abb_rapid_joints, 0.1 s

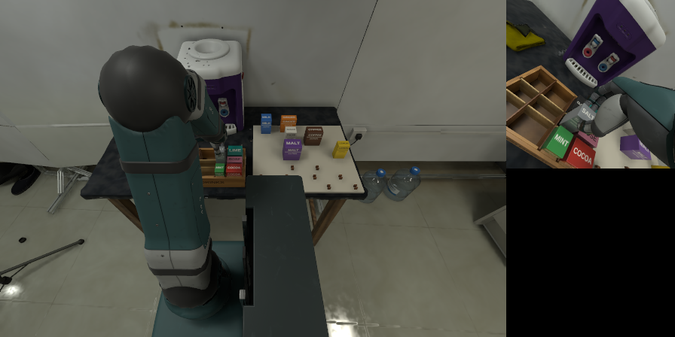R joints 90 15 129 -1 0, 72 -478 916, 0 0 -100, -1 -100 0, 28, tips 15 24 124, 24 67 125, 6 67 125. Torso joints 588. Base. Head -90 52. Camera -60 98 1533, 0 -61 -79, -100 0 0
MoveAbsJ [90.4,15.3,128.8,-1.4,0.1], vmax, fine, tool0;
g_MoveTo 27.6;
Set_thumb [14.9,24.3,124.4];
Set_index [24.0,66.9,125.2];
Set_middle [6.1,67.0,125.3];
Set_torso [588.0];
Set_base [0.0,0.0,0.0];
Set_head [-89.9,52.1];

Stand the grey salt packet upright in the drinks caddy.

MoveAbsJ [90.3,16.4,128.8,-2.5,0.2], vmax, fine, tool0;
g_MoveTo 13.0;
Set_thumb [15.4,32.3,122.9];
Set_index [23.7,64.2,124.5];
Set_middle [6.1,64.0,124.3];
Set_head [-89.8,52.1];
